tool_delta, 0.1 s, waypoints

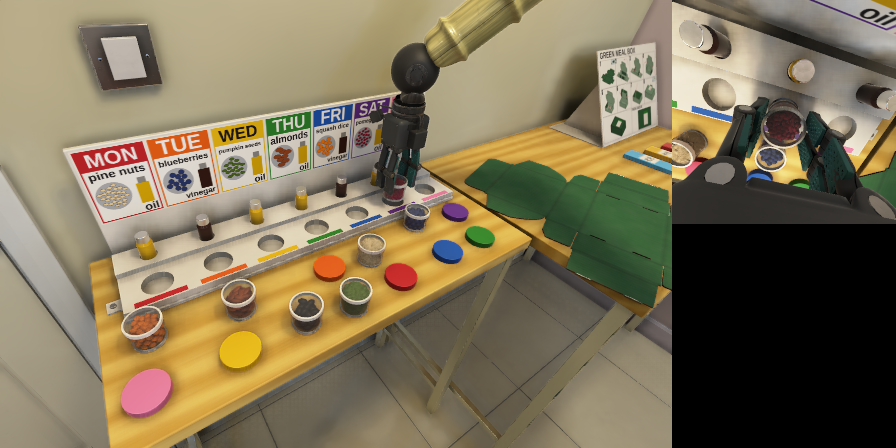R 152 391 665, 0 100 -1, 84 0 54, 50. Base. Camera 1328, 3 62 79, 100 -5 0

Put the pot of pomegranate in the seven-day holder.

R500500522500500500497 B500500500
